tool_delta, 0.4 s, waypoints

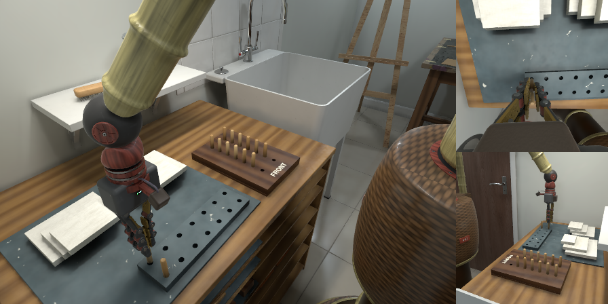R -172 475 374, 0 100 0, 59 0 81, 9. Base. Camera 1310, 0 56 83, 100 1 0

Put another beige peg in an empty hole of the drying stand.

R495563472500500500491 B500500500
